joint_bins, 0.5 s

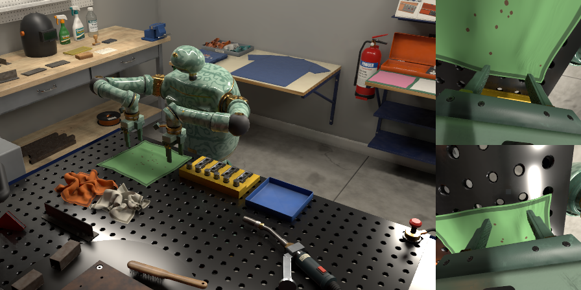R joints 117 34 -90 118 -117 112 -44, 454 -111 42, 0 0 -100, -100 -4 0, 70. L joints 121 40 -94 122 136 -107 28, 448 139 44, -1 0 -100, -100 -4 1, 70. Torso joints 168. Base. Camera 1751 1324 1026, -71 -52 -47, -59 80 1

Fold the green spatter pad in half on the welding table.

125 118 118 88 125 120 101 163 114 118 129 89 118 124 101 163 128 128 128 128
